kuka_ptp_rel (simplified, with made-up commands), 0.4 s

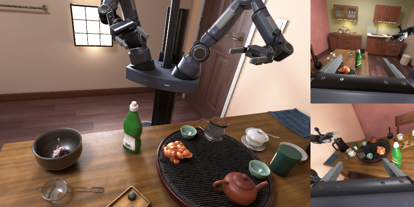R joints 8 -3 5 127 66 52 82, 381 -73 376, 36 87 -34, 83 -47 -31, 110. L joints 93 10 34 104 59 97 51, 354 383 387, 61 -79 -7, -79 -61 -1, 110. Torso joints 517. Camera 1202 247 585, -83 -20 -51, -29 95 10

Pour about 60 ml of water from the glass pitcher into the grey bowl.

R: PTP_REL {A1 -9.12, A2 2.04, A3 11.33, A4 5.63, A5 7.11, A6 -32.20, A7 9.08}
